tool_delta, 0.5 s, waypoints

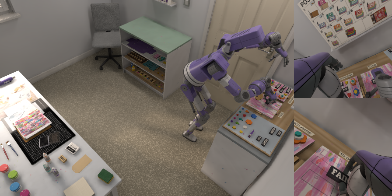R 1098 1375 1289, 0 100 1, 69 1 -73, 13, tips 17 27 106, 17 66 108, 6 45 63, -10 43 56. L 1086 1041 1419, 0 100 0, -84 0 54, 96, tips 15 12 123, 21 -106 124, 4 -106 125, -13 -107 122. Base. Camera 1440, 1 72 70, 100 -1 0

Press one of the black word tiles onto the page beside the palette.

R543478519503500501487t500507497i501492497m500500500r500499500 B500500500
